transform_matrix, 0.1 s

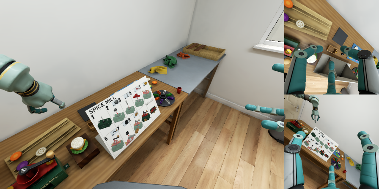R 361 -290 463, 44 90 -7, 90 -43 10, 142, tips 0 -82 147, 71 41 147, -71 41 147. L 457 421 307, 43 21 -88, 80 37 47, 54, tips 0 35 147, 30 -17 147, -30 -18 147. Base. Camera 109 6 669, 77 6 -63, 7 -100 0
right matrix: -0.055 0.897 0.439 0.361 0.105 -0.432 0.896 -0.290 0.993 0.095 -0.070 0.463; gripper: 0.142; thumb: 0.000 -0.082 0.147; index: 0.071 0.041 0.147; middle: -0.071 0.041 0.147
left matrix: -0.425 0.799 0.426 0.457 0.905 0.371 0.207 0.421 0.008 0.473 -0.881 0.307; gripper: 0.054; thumb: 0.000 0.035 0.147; index: 0.030 -0.017 0.147; middle: -0.030 -0.018 0.147
base: 0.000 0.000 0.000

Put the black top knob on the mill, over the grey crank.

right matrix: -0.056 0.897 0.439 0.361 0.106 -0.432 0.896 -0.290 0.993 0.096 -0.071 0.462
left matrix: -0.425 0.799 0.426 0.457 0.905 0.371 0.207 0.421 0.007 0.473 -0.881 0.307
base: 0.001 0.022 -0.123
